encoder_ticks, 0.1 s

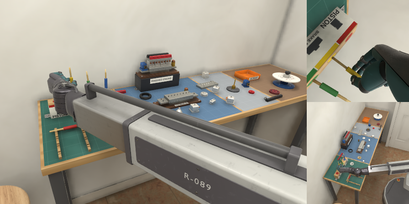R joints -40 84 168 -85 -25 -2, 767 441 132, 92 -38 -10, 37 92 -8, 8, tips 15 36 121, 23 60 122, 6 59 123, -8 28 64, -17 31 56. Torso joints 522. Base. Camera -29 282 475, 86 -18 -48, -18 -98 4
1594,3006,168,1083,1762,2020,8,15,36,121,23,60,122,6,59,123,-8,28,64,-17,31,56,522,0,0,2048

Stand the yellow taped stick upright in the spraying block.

1593,3004,168,1081,1762,2024,0,14,43,119,23,58,121,5,54,121,-9,29,63,-16,31,57,522,0,0,2048
